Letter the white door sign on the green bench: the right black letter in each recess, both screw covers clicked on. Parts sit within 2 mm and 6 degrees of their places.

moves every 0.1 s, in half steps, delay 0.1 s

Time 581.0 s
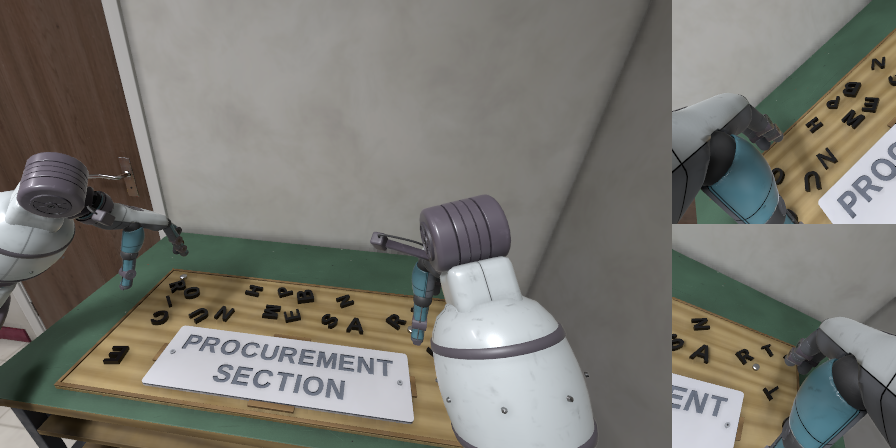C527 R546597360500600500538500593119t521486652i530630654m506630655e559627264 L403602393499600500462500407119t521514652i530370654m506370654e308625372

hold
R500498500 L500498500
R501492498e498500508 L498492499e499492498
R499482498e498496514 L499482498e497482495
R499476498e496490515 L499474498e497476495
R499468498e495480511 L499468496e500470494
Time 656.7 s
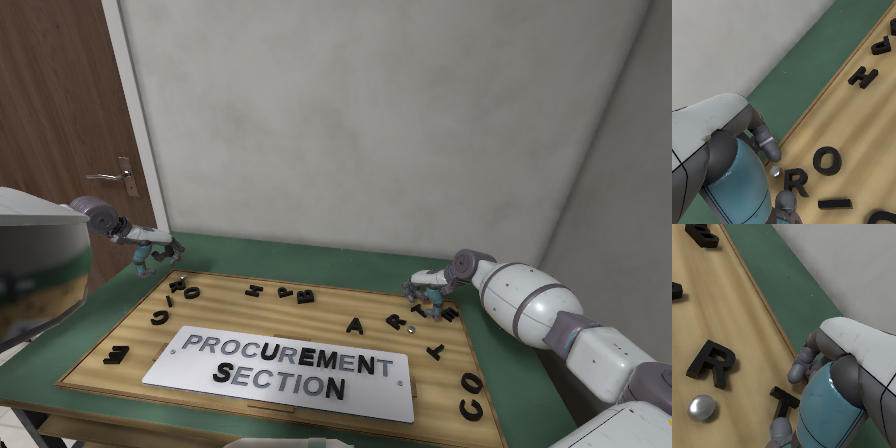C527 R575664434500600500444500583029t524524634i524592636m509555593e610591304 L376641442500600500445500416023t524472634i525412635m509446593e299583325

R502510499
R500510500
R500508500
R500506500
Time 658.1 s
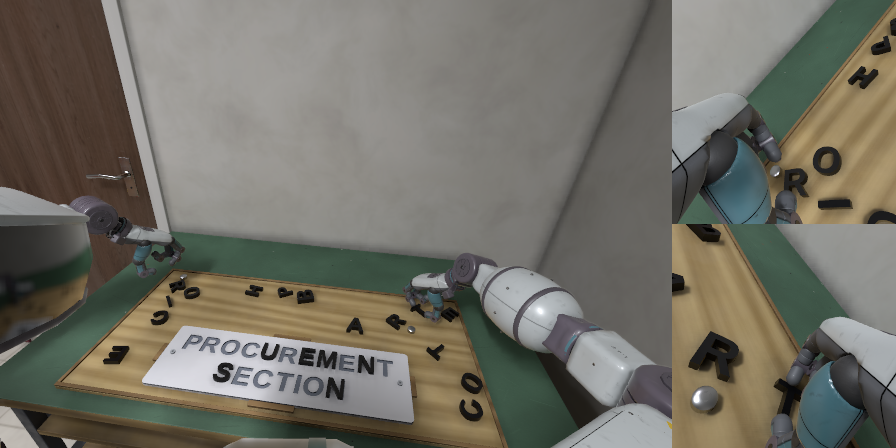C527 R575667433500600500443500583024t524527634i525588635m509555593e610592304 L376641442500600500445500416023t524472634i525412635m509446593e299583325

Rt501506499
Ri501494499m500500496
Rt500506498m500500496
Rm500500496
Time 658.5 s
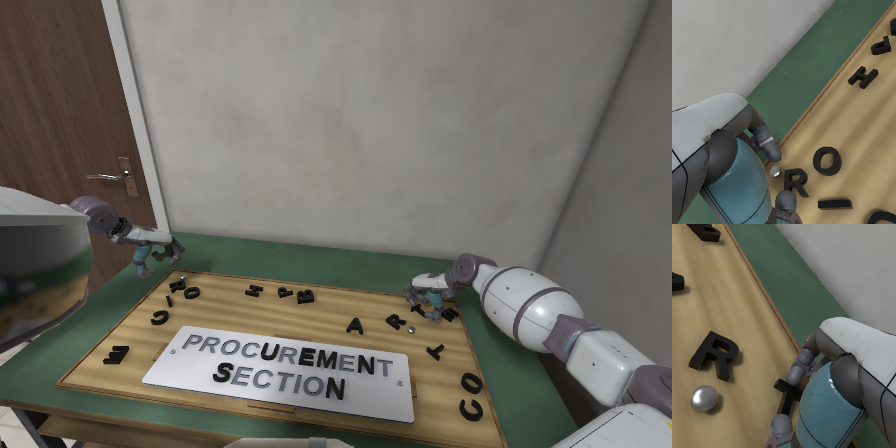C527 R575667433500600500443500583023t525528634i525588635m509554588e610592304 L376641442500600500445500416023t524472634i525412635m509446593e299583325

Ri501494498m500500496
hold
R500494500m500500496
R500482500
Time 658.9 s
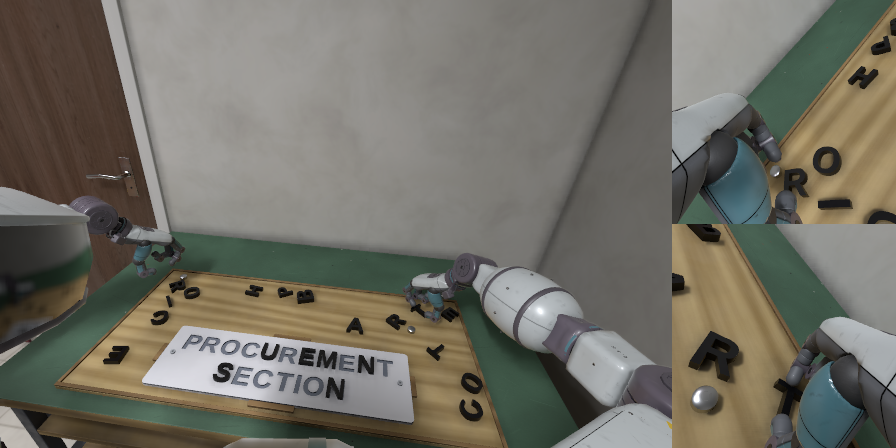C527 R575667433500600500443500583023t525528633i525588636m509554583e610592304 L376641442500600500445500416023t524472634i525412635m509446593e299583325

R493470494500502500500m500500497e507482492
R485466479500506500500m500501498
R471466458500516500500
R455470433500526500500
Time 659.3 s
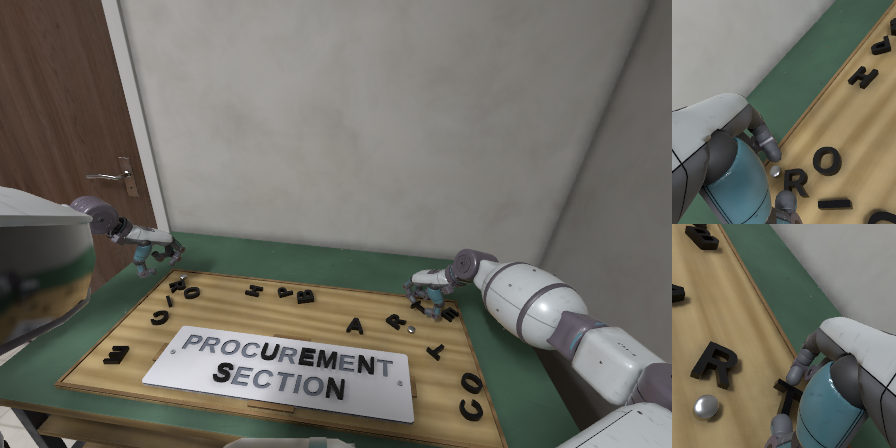C527 R574662432500600500445500584023t525528633i525588636m509554580e612589302 L376641442500600500445500416023t524472634i525412635m509446593e299583325

R444478415500532500500
R440486407500534500500
R435494408499536502500
R435500408499538502500
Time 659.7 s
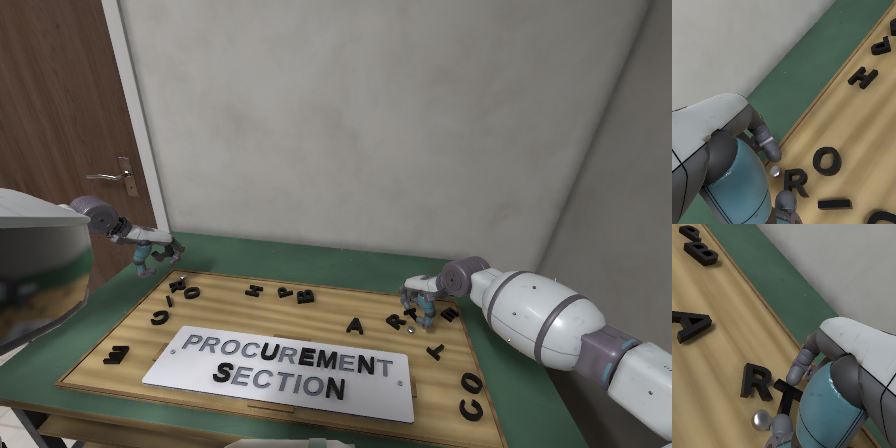C527 R562657413501600501467500595023t525528633i525588636m509555579e618583284 L376641441500600500445500416023t524472634i525412635m509446593e299583325

R437502409499538502500
R437506409498536501500
R440508414498534501500
R444510419498532499500
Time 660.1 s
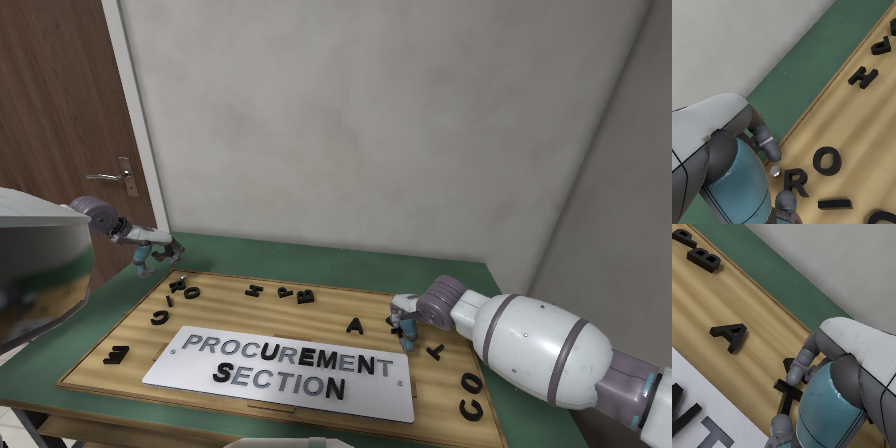C527 R548657393500600500494500600023t525528633i525588636m509555579e620581276 L376641442500600500445500416023t524472634i525412635m509446593e299583325

R454512437500526500500
R469518458500518500500
R484522477498510501500
R493522490
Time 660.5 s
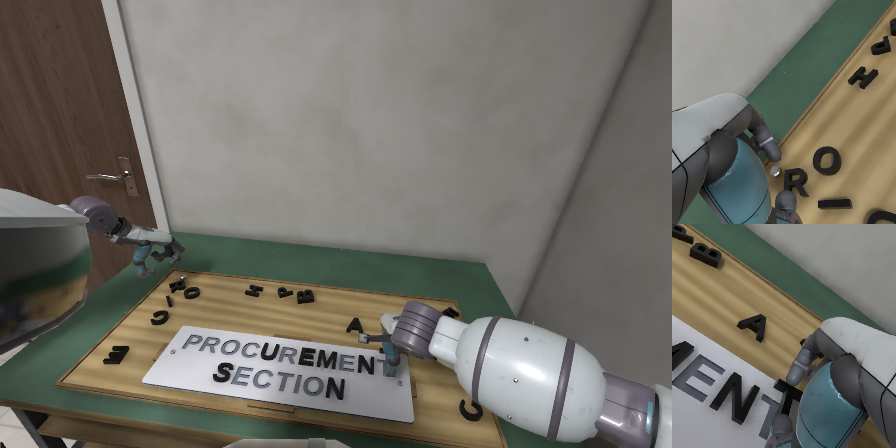C527 R540660381500600501511499599023t525528633i525588636m509555579e620582276 L376641441500600500445500416023t524472634i525412635m509446593e299583325

R499516498
R500508500498500499500
hold
hold
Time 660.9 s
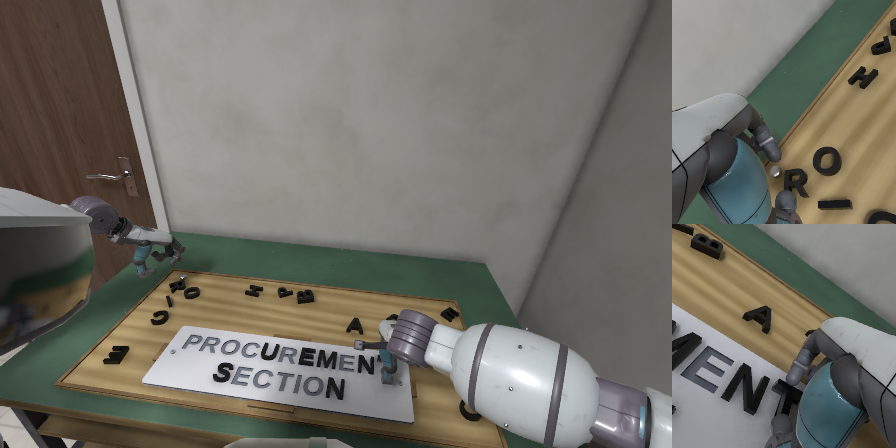C527 R539663381500600500512500599023t525528633i525588636m509555579e620582277 L376641442500600500445500416023t524472634i525412635m509446593e299583325

hold
R502500501500502500500
R502502501
R502506501
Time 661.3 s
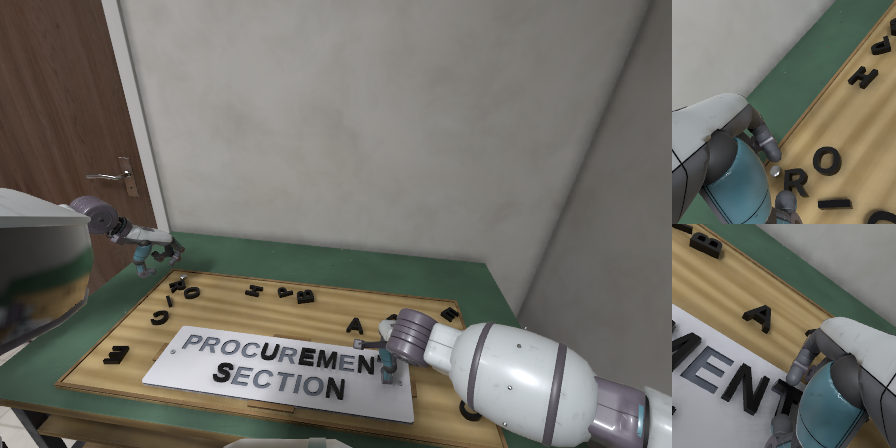C527 R539663381500600500513500599023t525528633i525588636m509555579e619583277 L376641442500600500445500416023t524472634i525412635m509446593e299583325

R500510500
R500512500
R500514500
hold
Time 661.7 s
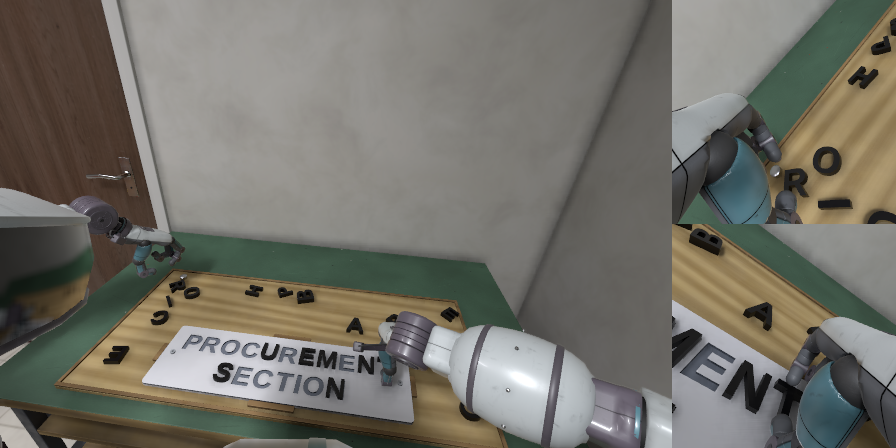C527 R539665381500600500513500599023t525528633i525588636m509555579e619583277 L376641442500600500445500416023t524472634i525412635m509446593e299583325

hold
hold
R502508501500502500500t500509498i501490497
R502510501t500511497i502488496
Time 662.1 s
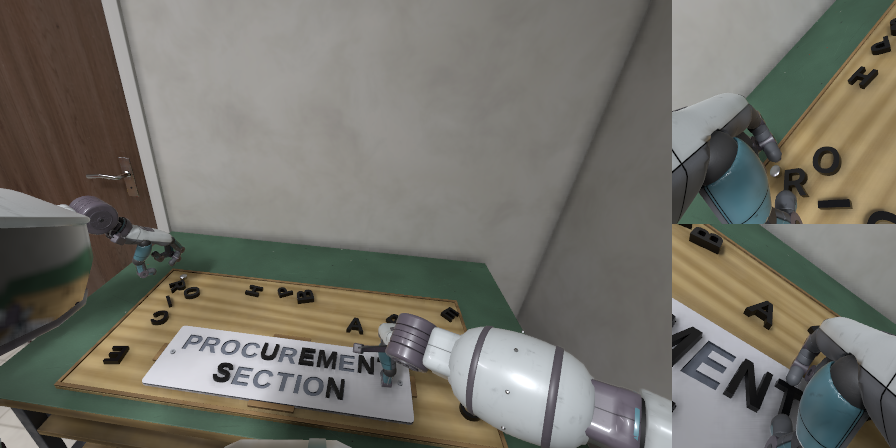C527 R539666381500600500513500599024t525528634i525588635m509555579e619583277 L376641441500600500445500416023t524472634i525412635m509446593e299583325

Rt500512497
Rm500501499
hold
R500508500
Rt500509498i501491497
R500506500t500503499i500497499
R500504500t500499500i500501500
R500502500
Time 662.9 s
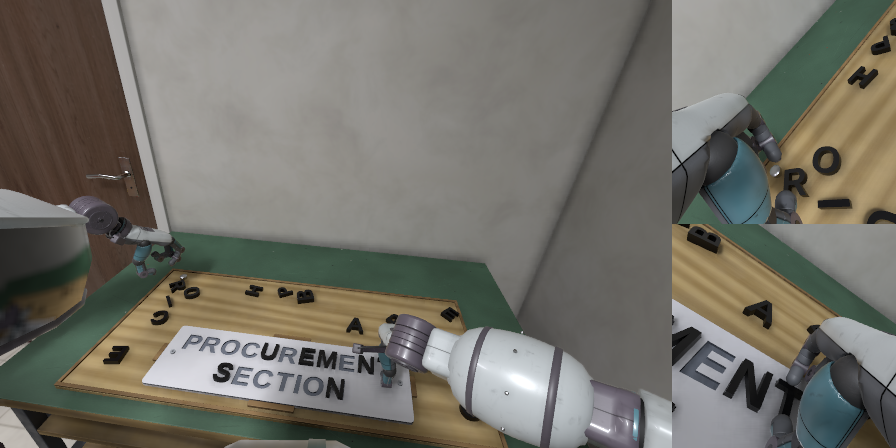C527 R539666381500600500514500599024t524528633i525588635m509556578e619583278 L376641441500600500445500416023t524472634i525412635m509446593e299583325

R500498500t500498500i500501500
R500486500t500498500i500502500
R501474502t500497500i500503500
R512468510500504500500t500498500i499503500m500499506
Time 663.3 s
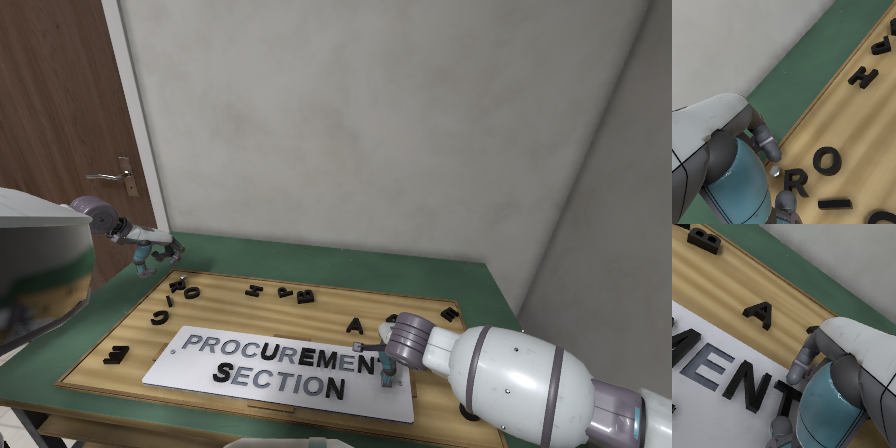C527 R540663381500600500514500599028t524525633i525590635m509556578e619583277 L376641442500600500445500416023t524472634i525412635m509446593e299583325

R527468522500510500500t500499500m500498509
R552474544500520500500m500498509
R573482565500528500500m500500507e496496520
R583488574500534500500m500500505
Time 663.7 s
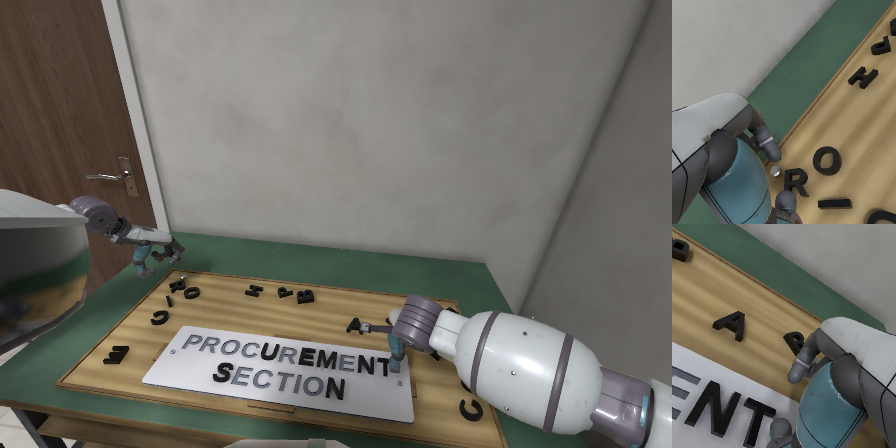C527 R549658389500600500527500596029t524524634i525592635m509554589e619582278 L376641441500600500445500416023t524472634i525412635m509446593e299583325

R586490577501534498500m500500504
R588494576501534498500m500500502
R588498576501534498500
R588500576501536498500
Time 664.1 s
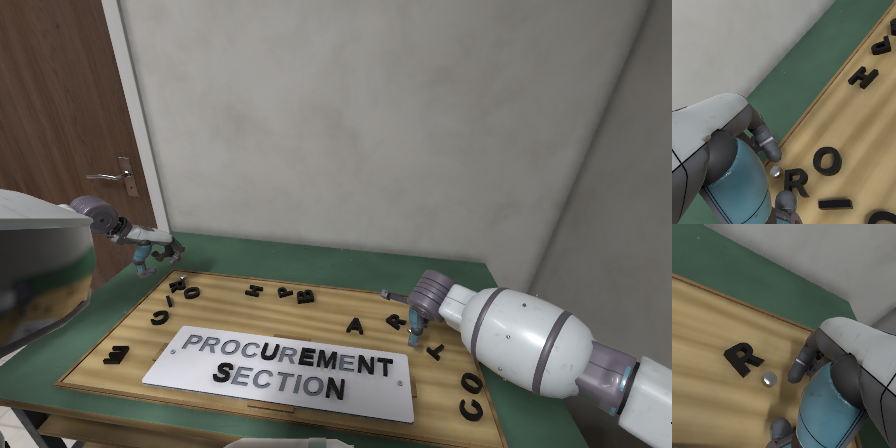C527 R568656405500600500550500587029t524524634i525592635m509554592e618583285 L376641442500600500445500416023t524472634i525412635m509446593e299583325

R586504575501534498500
R588508578501534498500e483512551
R586510575501534498500
R581512572501532498500
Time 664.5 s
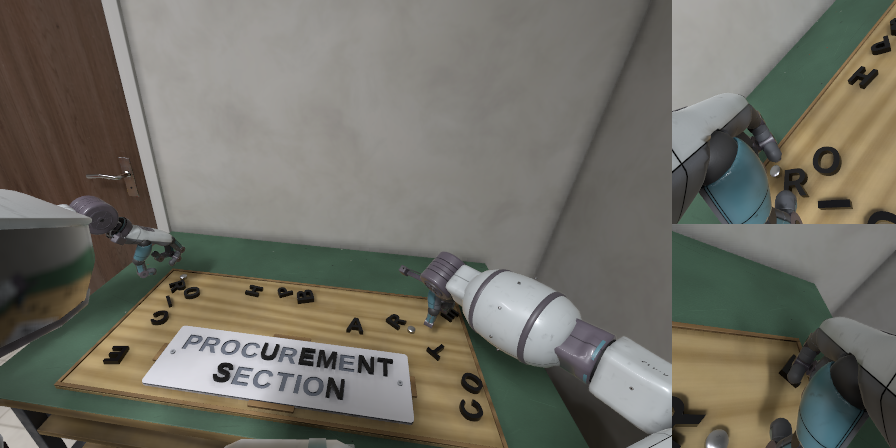C527 R586657421499600499570501572029t524524633i525592635m509554592e614586296 L376641442500600500445500416023t524472634i525412635m509446593e299583325

R572518561501528498500
R553520547502522499500
R533522528503514497500
R515524513501506496500
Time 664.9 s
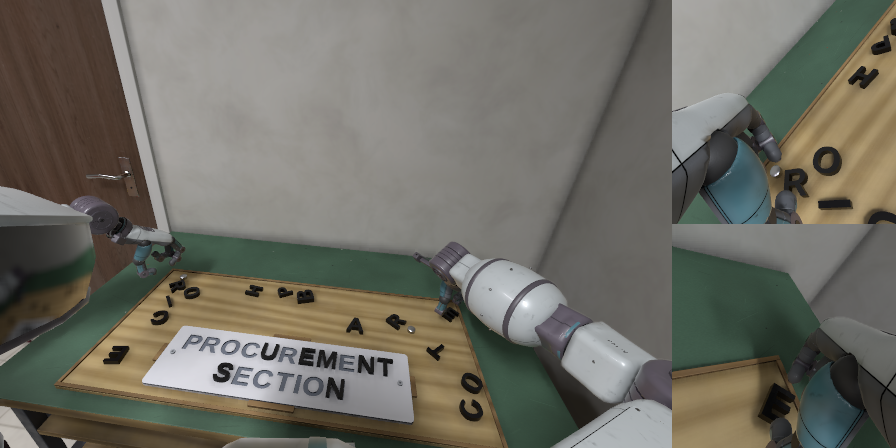C527 R598661431499600500580501560029t524524634i525592635m509554592e610590305 L376641442500600500445500416023t524472634i525412635m509446593e299583325

R503522503501502498500
R500514500
hold
hold
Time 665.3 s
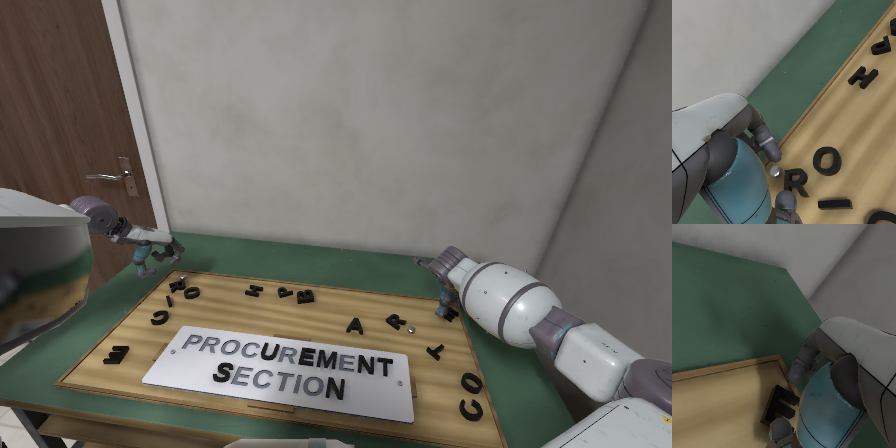C527 R599664432500600500581500559029t524524634i525592635m509554592e610591306 L376641442500600500445500416023t524472634i525412635m509446593e299583325

hold
R498504499
R498508499
R498512499
R500512500
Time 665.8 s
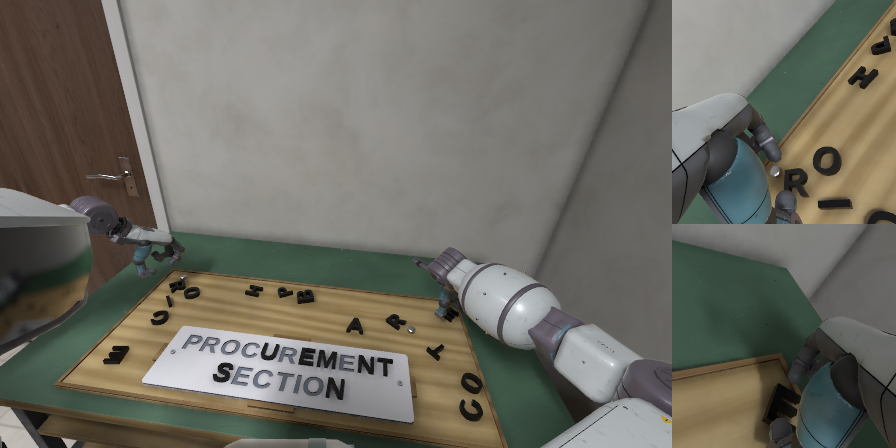C527 R598665432500600500581500559029t524524633i525592635m509554592e609592306 L376641442500600500445500416023t524472634i525412635m509446593e299583325

R500512500
R500508500
hold
R500502500
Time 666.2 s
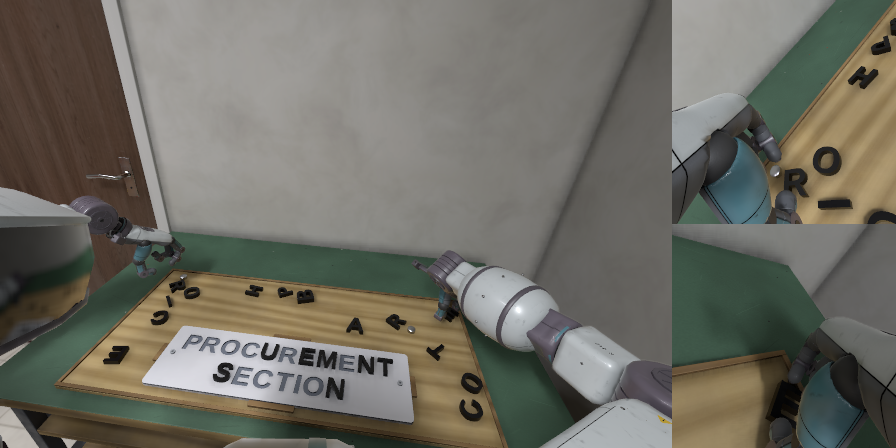C527 R598667432500600500581500559029t524524634i525592635m509554592e609592306 L376641442500600500445500416023t524472634i525412635m509446593e299583325

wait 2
Rt500501500i500499500
Rt500504500i501495501
Rt500504500
Rt500505500i501495500
